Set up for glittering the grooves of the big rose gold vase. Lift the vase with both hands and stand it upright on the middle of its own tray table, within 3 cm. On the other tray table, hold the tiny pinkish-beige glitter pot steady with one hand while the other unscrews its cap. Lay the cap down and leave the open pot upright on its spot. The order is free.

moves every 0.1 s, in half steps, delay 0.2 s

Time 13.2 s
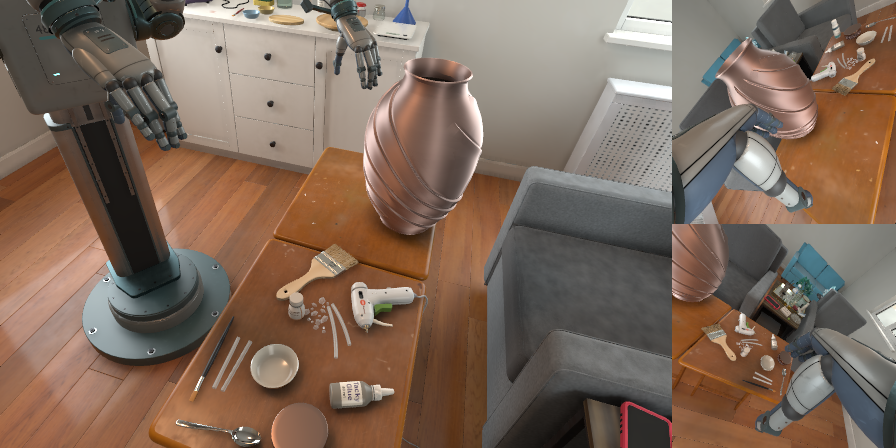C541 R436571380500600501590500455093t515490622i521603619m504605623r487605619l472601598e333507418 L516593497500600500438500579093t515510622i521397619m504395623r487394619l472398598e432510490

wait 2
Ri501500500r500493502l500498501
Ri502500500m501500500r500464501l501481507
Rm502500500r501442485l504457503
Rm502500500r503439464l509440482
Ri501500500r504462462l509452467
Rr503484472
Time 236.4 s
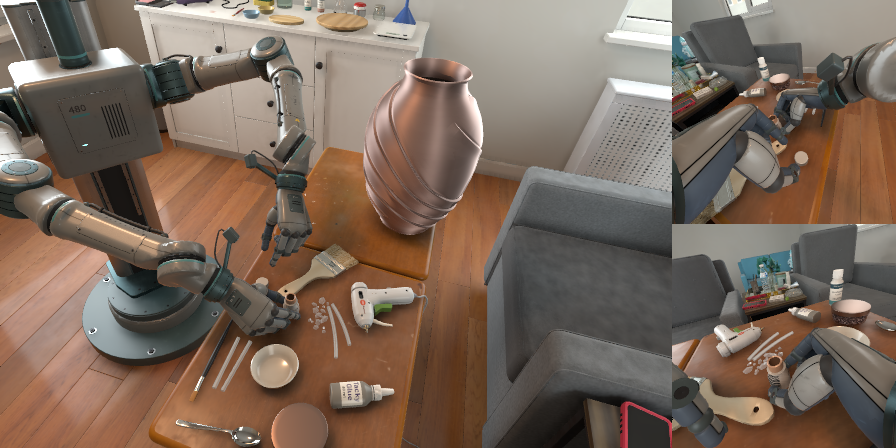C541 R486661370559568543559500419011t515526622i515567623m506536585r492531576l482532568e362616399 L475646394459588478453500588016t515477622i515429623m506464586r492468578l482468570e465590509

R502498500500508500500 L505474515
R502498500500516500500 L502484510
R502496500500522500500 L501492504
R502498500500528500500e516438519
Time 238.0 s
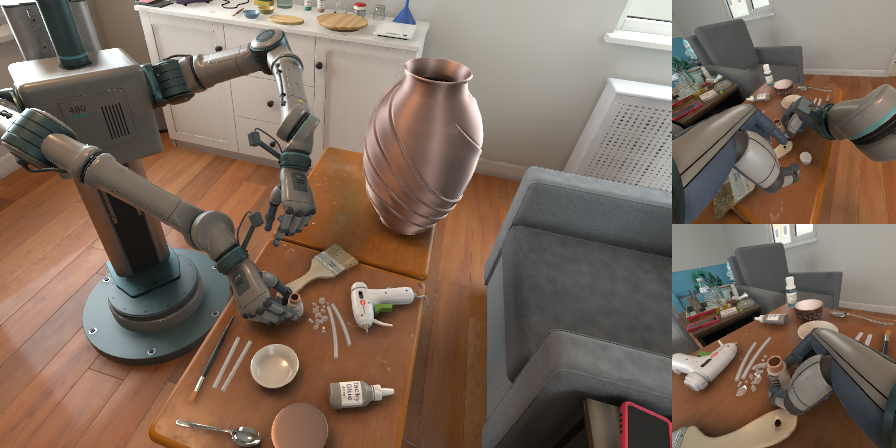C541 R487661369572568510513500401011t515526622i515567623m506536585r492531576l482532568e372597411 L476638398458588478454500589016t515477622i515429623m506464586r491468578l482468570e465587515

Rt500499500i500501500
Rt501497500i500503500
Rt501495500i500505500
Rt500494500i500508500m500500501r500500501l500500501
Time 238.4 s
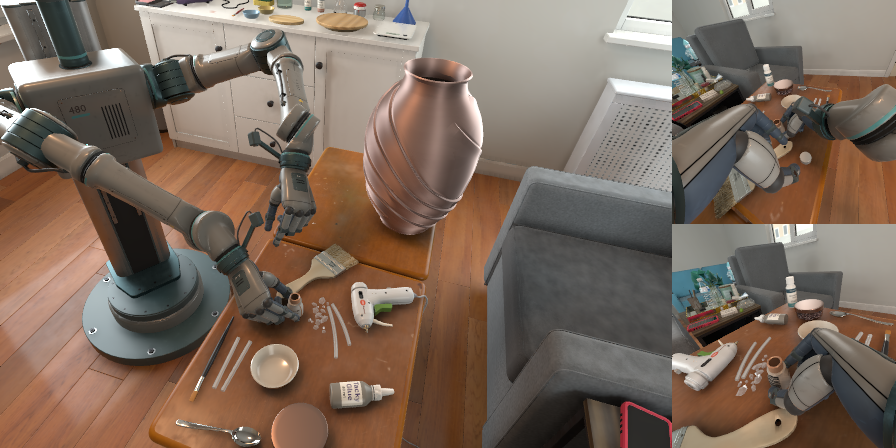C541 R487661369572568510514500401013t515524622i515568623m506536585r492531576l482532568e372597411 L476638398458588478454500589016t515477622i515429623m506464586r491468578l482468570e465587515

Rt500496500l500501502
Rm500500501r499500501
Ri500501500r499500501
hold
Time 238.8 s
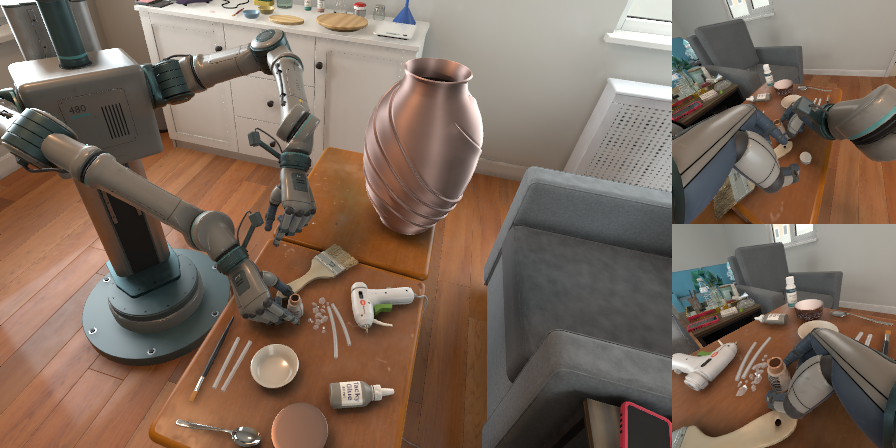C541 R487661369572568510514500401021t515519622i515575623m506536586r492531577l482532569e372597411 L476638398458588478454500589016t515477622i515429623m506464586r491468578l482468570e465587515

R500498500i500501500m500500501
R496496501
R492492500
R487486497
R481478496
R477474497
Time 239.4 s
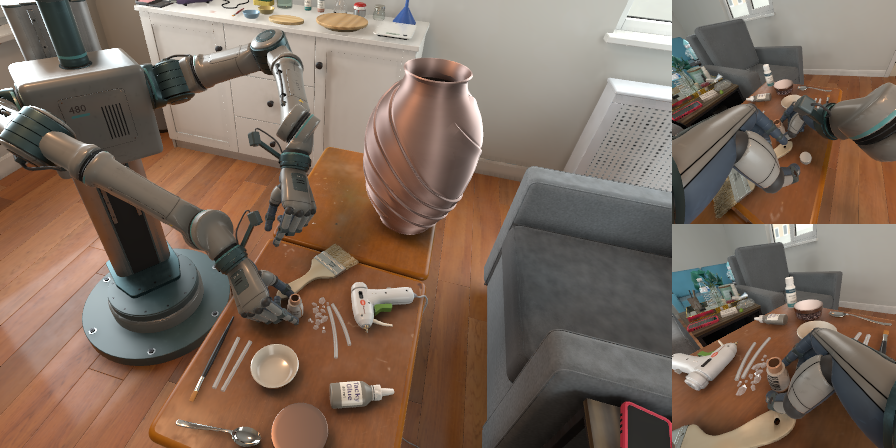C541 R486660369572568510513500401023t515518622i515577623m506536587r491531578l481532570e371596410 L476638398458588478454500589016t515477622i515429623m506464586r491468578l482468570e465587515

R477470497
R477464497
R475458497
R475452497
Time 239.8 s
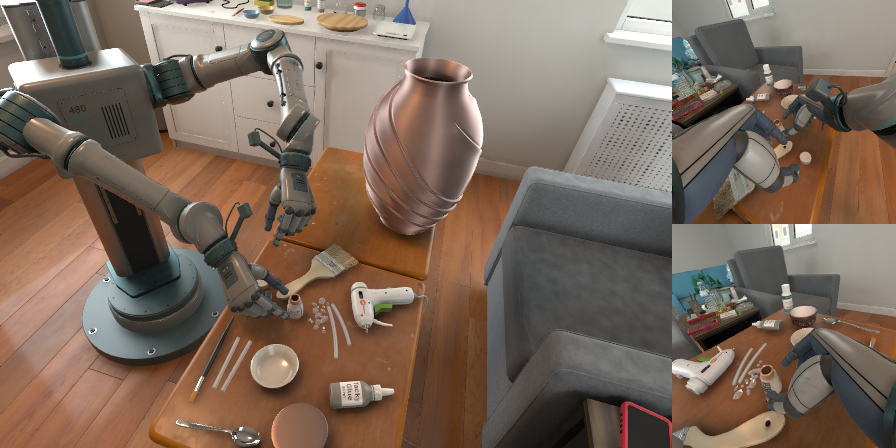C541 R482654368572568510513500401023t515518622i515577623m506536587r491531578l481532570e367588409 L476638398458588478454500589016t515477622i515429623m506464586r491468578l482468570e465587515

R474452495
R477454497
R481462498
R487472499
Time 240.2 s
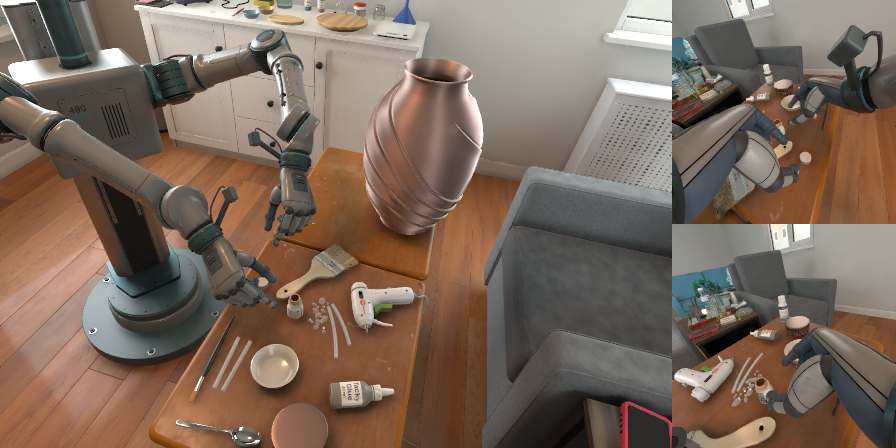C541 R476644368572568510513500401023t515518622i515577623m506536587r491531578l481532570e362579408 L476638398458588478454500589016t515477622i515429623m506464586r491468578l482468570e465587515

R492484500
R496494499
R500498498
hold
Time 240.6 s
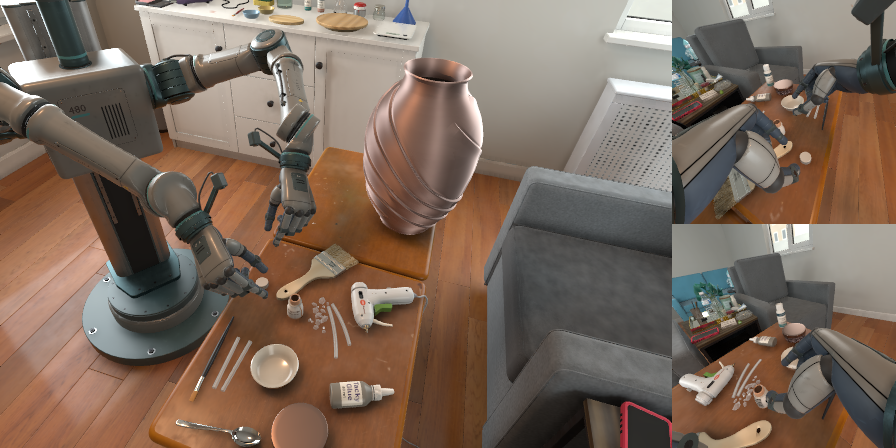C541 R473638367572568510514500401023t515518622i515577623m506536587r491531578l481532570e358574408 L476638398458588478454500589016t515477622i515429623m506464586r491468578l482468570e465587515

hold
hold
R500492500e497492496 L500492500e500492500
R500476500e497478496 L500476500e500478500
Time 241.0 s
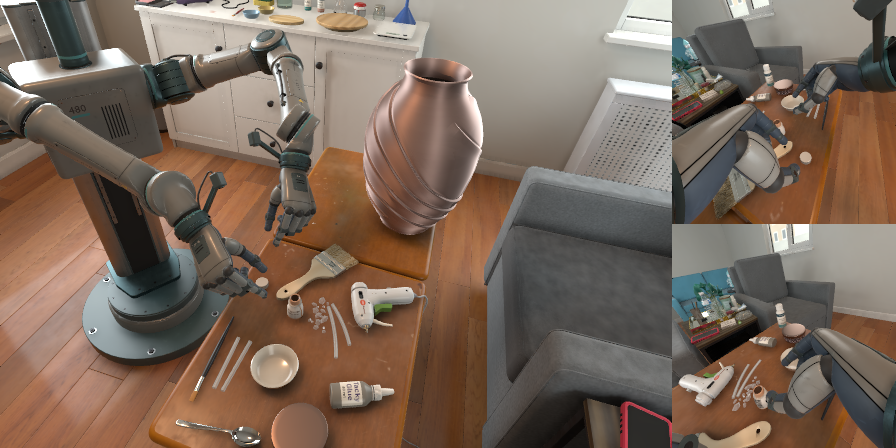C541 R473638367572568510514500401023t515518622i515577623m506536587r491531578l481532570e358574408 L476638398458588478454500589016t515477622i515429623m506464586r491468578l482468570e465587515

R498460500e498462498 L500460500e500464500
R498450500e498454500 L500450500e500456500
R500448500e498452502 L500448500e498452500
R502454500e500458502 L500454500e498456500
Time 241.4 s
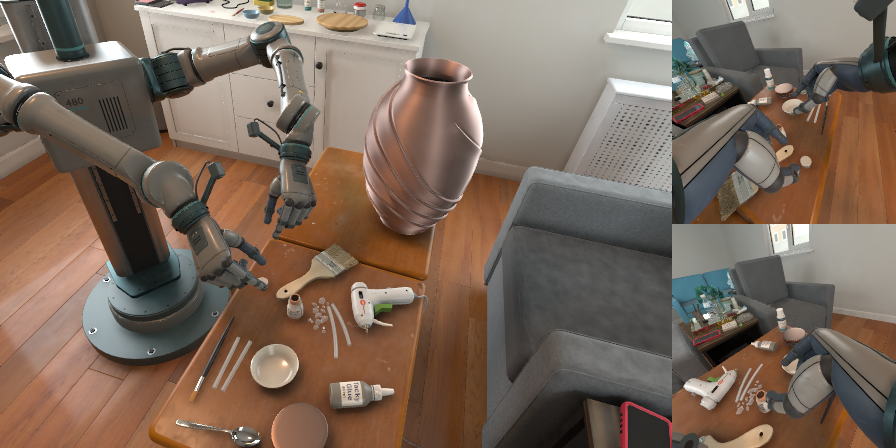C541 R473633367572568510514500401023t515518622i515577623m506536587r491531578l481532570e357569408 L476633398458588478454500589016t515477622i515429623m506464586r491468578l482468570e465582515

R502460500e500460500 L500462500e500460500
R500462500e500460500 L500462500e500460500
R500462500e500460500 L500460500e500460500
R500464500e500460500 L500462500e500462500
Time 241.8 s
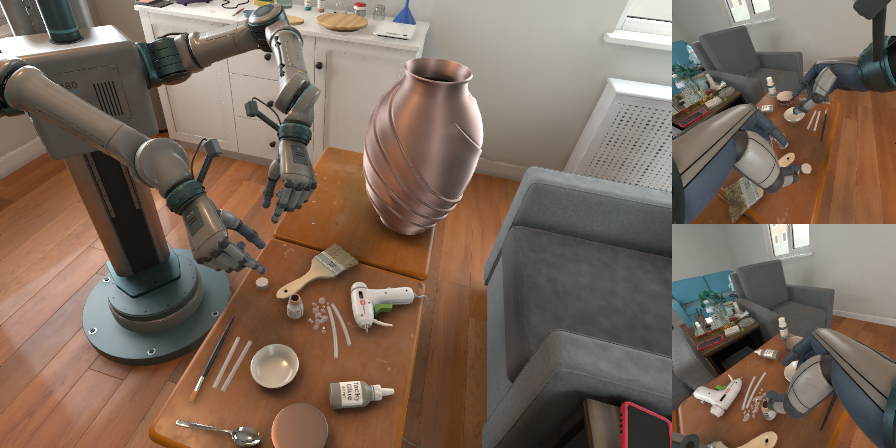C541 R473621367572568510514500401023t515518622i515577623m506536587r491531578l481532570e357559408 L476621398458588478454500589016t515477622i515429623m506464586r491468578l482468570e465573515

R500472500e502464498 L500472500e502464500
R500488500e502480498 L500488500e502478500
hold
hold
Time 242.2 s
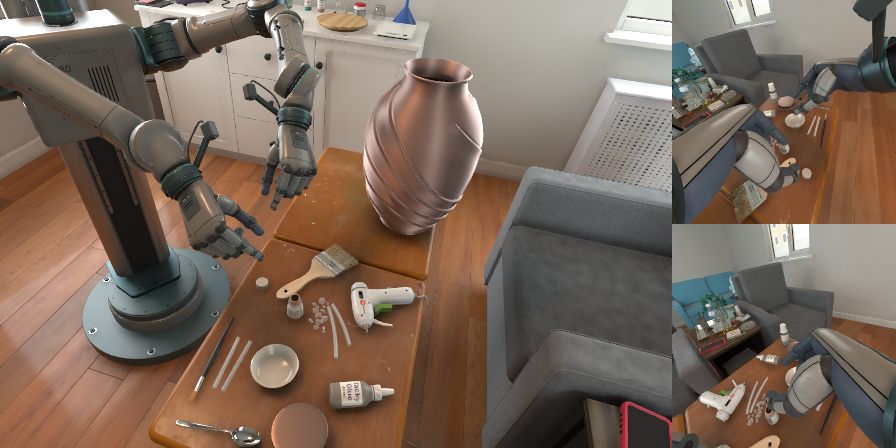C541 R473614367572568510514500401023t515518622i515577623m506536587r491531578l481532570e357551408 L476614398459588478454500589016t515477622i515429623m506464586r491468578l482468570e465564515

hold
hold
hold
Lt500502500i500496500m500499503
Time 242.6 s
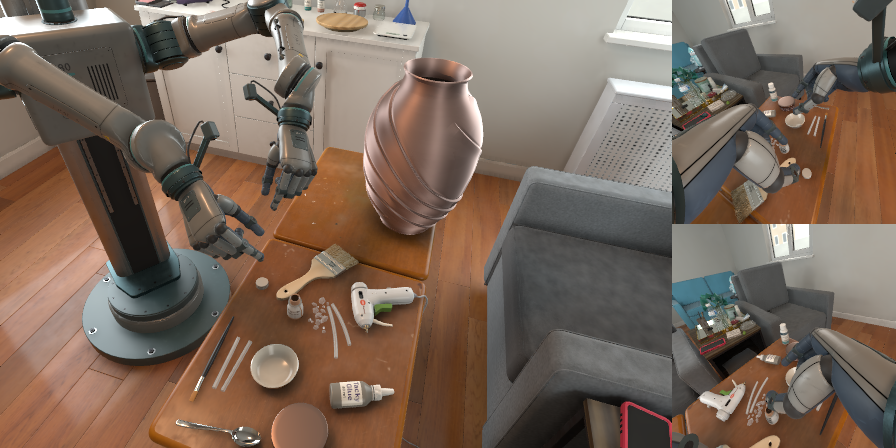C541 R473614367572568510514500401023t515518622i515577623m506536587r491531578l481532570e358550408 L476614398458588478454500589016t515477622i515429623m506464586r491468578l482468570e465563515

Lt500512502i502486500m499488518
Lt500523502i505476499m498465533
Lt500527500i505474496m499446531
Lt500522498i503481496m501446518
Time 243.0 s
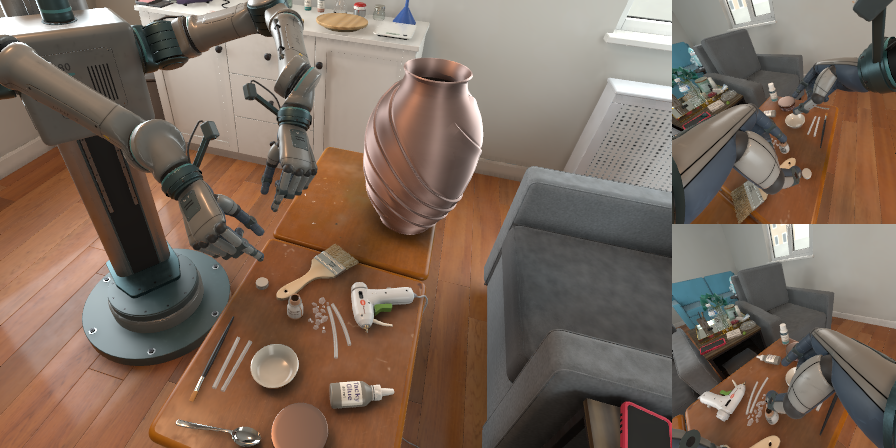C541 R473614367572568510514500401023t515518622i515577623m506536587r491531578l481532570e358550408 L476614398458588478454500589030t515484623i516420623m505457598r491468578l482468570e465563515

Li504491497m501464504
Lm501482500
hold
hold
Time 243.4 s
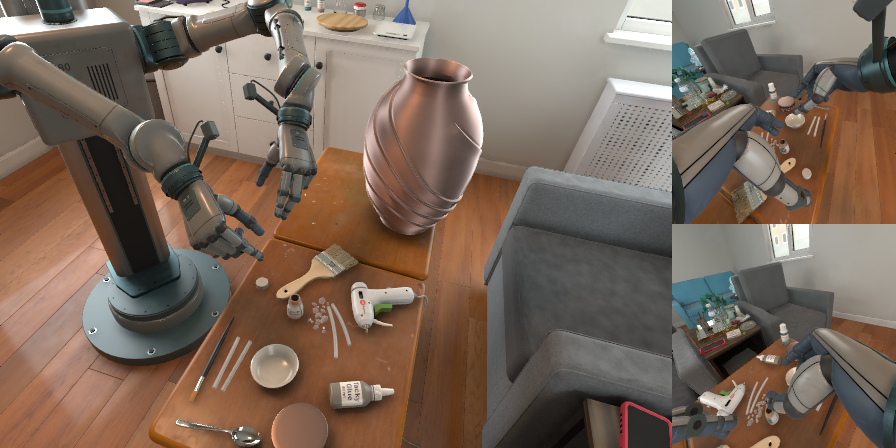C541 R473614367572568510514500401023t515518622i515577623m506536587r491531578l481532570e358550408 L476614398458588478454500589093t515509622i522397619m506399623r491468578l482468570e465563515

Rt500497500i500503500m500502503r500500501
Rt499489501i501512499m499508515r499503512l500501505
Rt499480501i501520498m497532532r498516532l498510522
Rt500476499i505522496m498551531r497549541l492536534
Rt500482498i505515497m499557519r498562529l492561524
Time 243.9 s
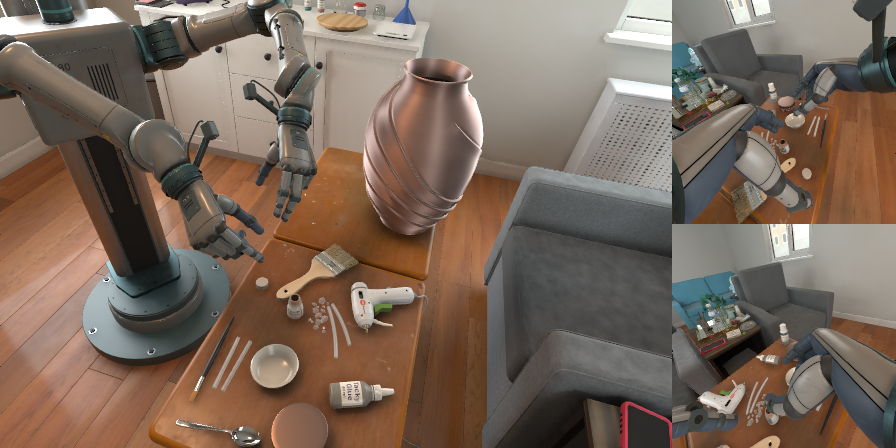C541 R473614367572568510514500401030t515515623i515581623m506538592r491531581l481533571e358550408 L476614398458588478454500589093t514510622i523397619m506394623r491468578l482468570e465563515

Rr498555509l494554508
Rm500520500r500528499l497530496
Ri501501500r500511498l499512495
Rr500506499l499507496
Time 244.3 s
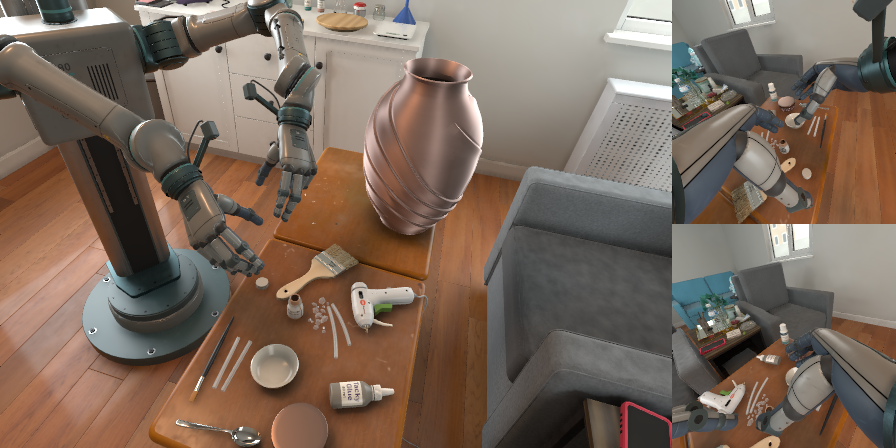C541 R473614367572568510514500401093t515491622i521603619m504600623r487597621l473592603e358550408 L476614398458588478454500589093t514510622i523397619m506394623r491468578l482468570e465563515

hold
hold
hold
hold
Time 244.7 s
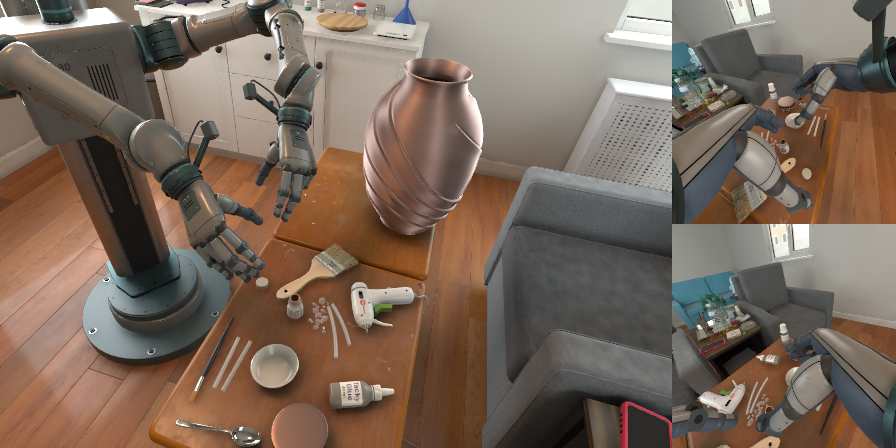C541 R473614367572568510514500401093t514490622i521603619m504605623r487606620l472601598e358550408 L476614398458588478454500589093t514510622i523397619m506394623r491468578l482468570e465563515

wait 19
R502498510507500496500 L509488506502492500500t501493500i500525504m500508499
R503496522518500490500 L520472516505484497500t501488500i500530504m500512499
R505492542533500483500 L537444531511474494500t500488500
R508490560548500478500 L552422544515462493500t500488500i500508500m501512500
R510490567554500476500 L559410549517456492500t500488500i500503500m501513500e471444518
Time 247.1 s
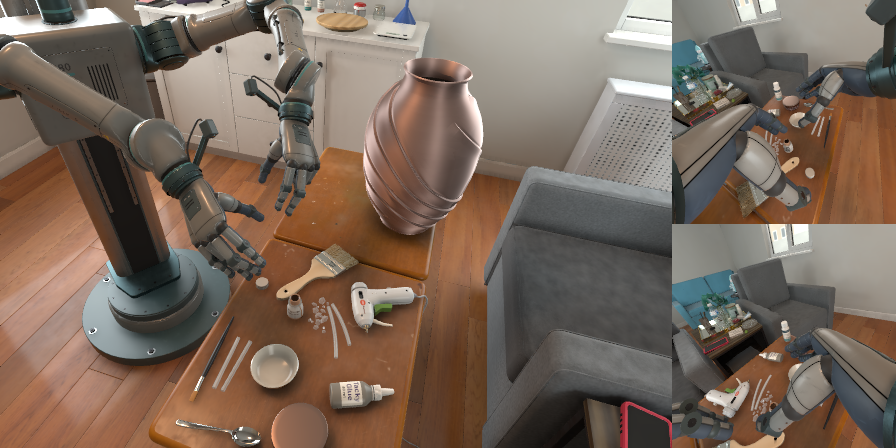C541 R473614369574565514513506401093t514490622i521603619m504605623r487606620l472601598e357550407 L478611400461589477448499586080t515504622i524416623m506401623r491468578l482468570e464561516

R512492569554500476500 L561412548519456492500t500490500m500513500
R517494570554498476500e487516478 L561414548518456490500t500491500m500512500
R520500574554498474500e483546457 L561414546518456490500t500492500m500510500
R521502571548500478500e475600428 L554422542517460492500t500492500m500505500
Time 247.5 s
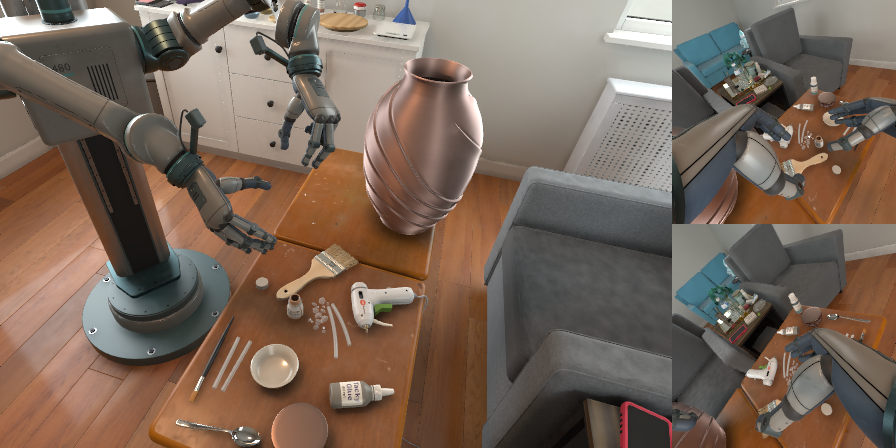C541 R476611384584542534517540410093t514490622i521603619m504605623r487606620l472601598e353550404 L491594410472593478425493566053t515489622i523426623m507417623r491468578l482468570e458549520

R520500557543500481500e476640425 L546434535515466493500t500502500m499500500
R521502551541500481500e485664446 L546438533515468493500t501491498i500507500m500506499r500501498l501500499
R529504559541500479500e502676481 L551442538515468493500t500498500i501500500m500502500r501500500l501499501e486484481
R535504568545500478500e520676516 L558444543515466493500i500499500e482484461
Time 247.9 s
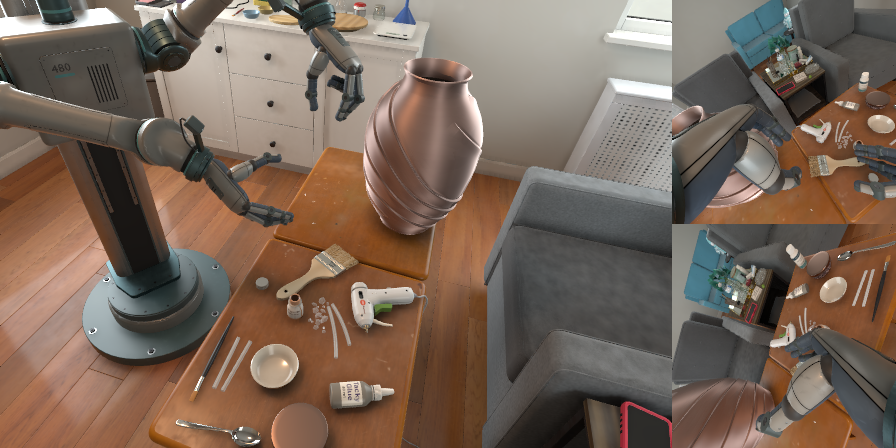C541 R480609399588516544525564427093t514490622i521603619m504605623r487606620l472601598e349569391 L501579419483597481410492543040t515481622i523427623m506425623r491468578l481468570e451540517

R542510575546502478500e533664548 L567456547515464493500t499500501
R549514580548502478500e544642574 L571464548513466493500
R555514585548500478500e550618594 L576480551513468493500r499500500
R557514588546500478500e551596608 L574494550511472494500
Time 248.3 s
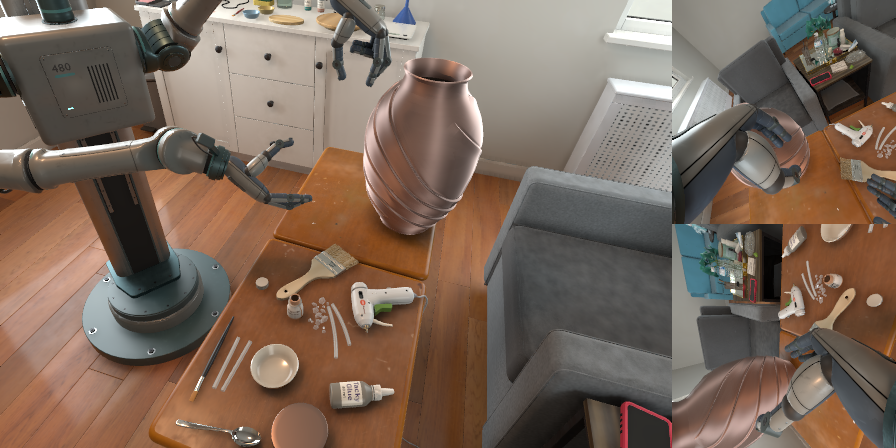C541 R487609412588488545536579451093t515490622i521603619m504605623r487606620l472601598e352605393 L514566428491599488402494518036t515479622i524428623m506428623r492468578l482468570e447536510

R552512581541500479500e547568607 L566500543511476494500
R546510572535500482500e540540592 L559500539509478496500
R534506554526500488500e530516563 L543500528507484496500
R522506536517500492500 L526500517504492497500
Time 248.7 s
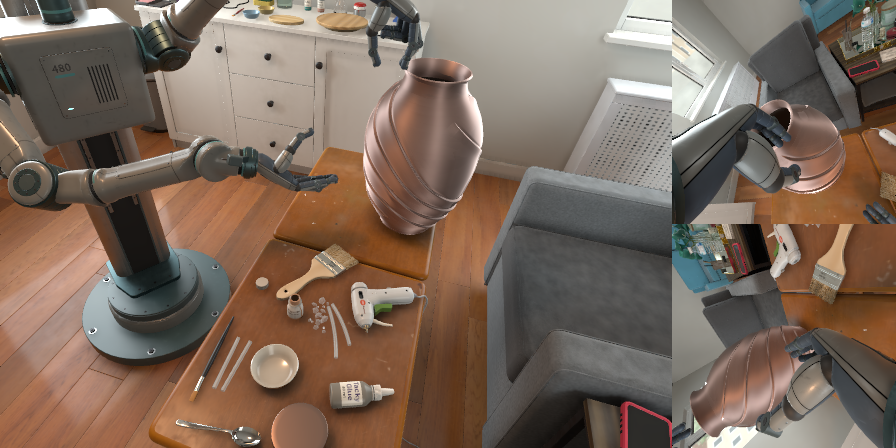C541 R499610431584457534551585483093t515490622i521603619m504605623r487606620l472601598e362625414 L531563440498600497400498493036t515478622i524427623m506427623r491468579l482467571e449540500

R508502519509500496500 L512498508502496498500
R502500510
hold
L502500500
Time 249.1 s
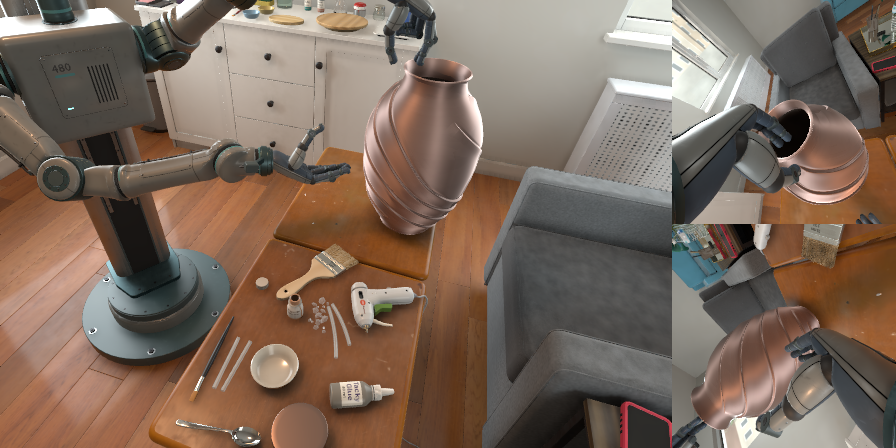C541 R505611438581447526556583495093t514490622i521603619m504605623r487606620l472601598e367627424 L538562444499600500401499484036t515478622i524427623m506427623r491468579l482467571e450544494

R500500500
hold
hold
R500500502
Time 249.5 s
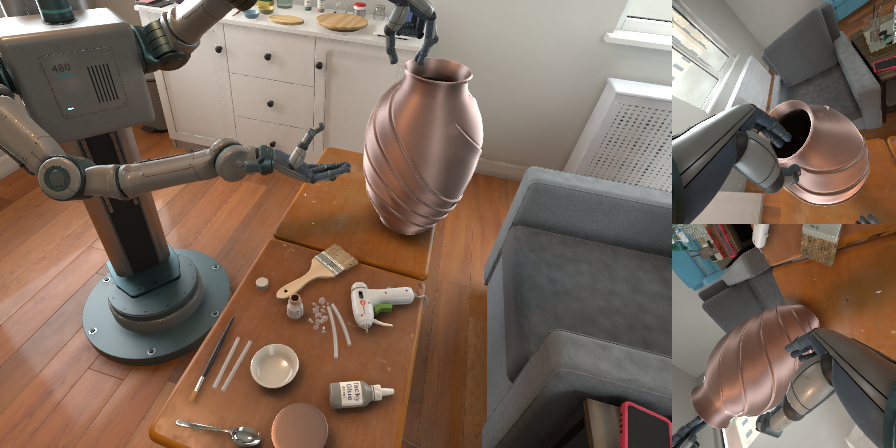C541 R505611439581447526556583495093t514490622i521603619m504605623r487606620l472601598e367627424 L538562444500600500401500484036t515478622i524427623m506427623r491468579l482467571e450544494

R500496508500498498500
R499492516499494496500
R501486524501490496500e505490495
R501482533501488494500e507488494
R500480539500488492500
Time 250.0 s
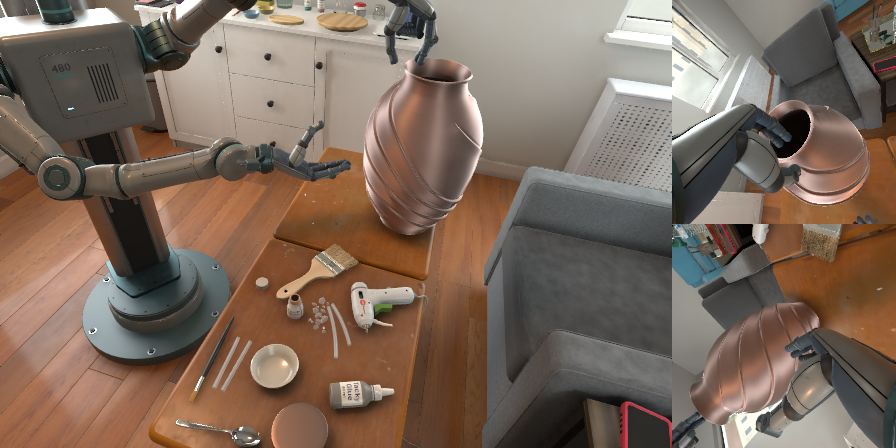C541 R505610440580446528557582496093t514490622i521603619m504605623r487606620l472601598e367627423 L538562444500600500401500484036t515478622i524427623m506427623r491468579l482467571e450544494

R498482537501488494500
R497482535501488494500e507472482
R498484529503490493500e508468482
R498490521503492495500e508466480
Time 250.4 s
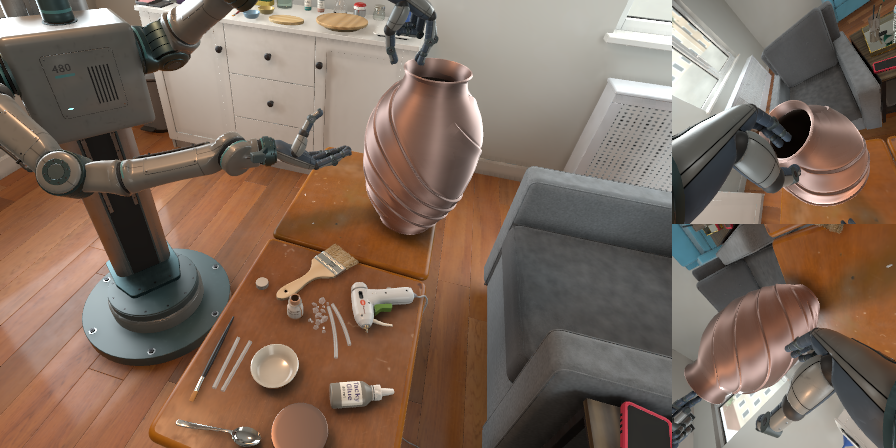C541 R504606449574442534561579502093t514490622i521603619m504605623r487606620l472601598e369623421 L538562444500600500401500484036t515478622i524427623m506427623r491468579l482467571e450545494

R499496513e506466478
R502500502e507464482
R505504493500504502500e507466484
R507510482501508504500e505466485
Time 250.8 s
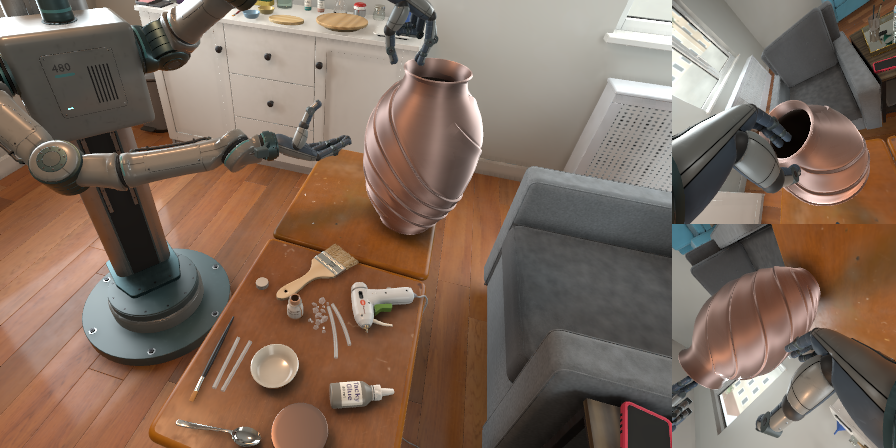C541 R504604454570439538564577507093t514490622i521603619m504605623r487606620l472601598e370616417 L538562444500600500401500484036t515478622i524427623m506427623r491468579l482467571e450544494

R506516472499510506500e503466483
R505518466499512506500e503468485
R505518464497514507500e504470489
R505516466498512509500e502474491
